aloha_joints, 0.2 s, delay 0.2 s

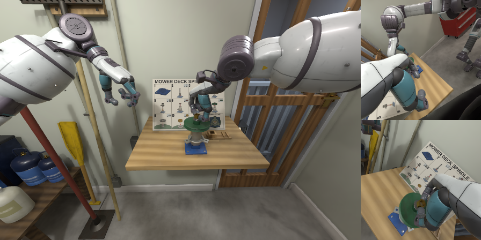R joints 157 49 -105 118 -99 63 -126, 712 -99 157, 3 0 -100, 94 35 3, 11, tips 24 34 133, 27 76 136, 9 54 93. L joints 119 44 -50 92 118 -103 -48, 696 187 219, 1 0 -100, 28 96 0, 24, tips 24 -28 133, 25 -89 135, 9 -54 93. Torso joints 283. Camera 268 -4 381, 88 -4 -47, -5 -100 0
[2.080, 0.760, -0.874, 1.597, 2.051, -1.796, -0.833, 0.20, 0.024, -0.028, 0.133, 0.025, -0.089, 0.135, 0.009, -0.054, 0.093, 2.732, 0.857, -1.832, 2.065, -1.734, 1.102, -2.205, 0.09, 0.024, 0.034, 0.133, 0.027, 0.076, 0.136, 0.009, 0.054, 0.093, 0.283]

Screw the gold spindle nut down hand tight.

[2.080, 0.760, -0.874, 1.597, 2.052, -1.796, -0.833, 0.20, 0.024, -0.027, 0.133, 0.025, -0.089, 0.135, 0.009, -0.055, 0.092, 2.725, 0.850, -1.821, 2.068, -1.751, 1.134, -2.154, 0.00, 0.025, 0.044, 0.130, 0.028, 0.069, 0.132, 0.009, 0.054, 0.088, 0.283]
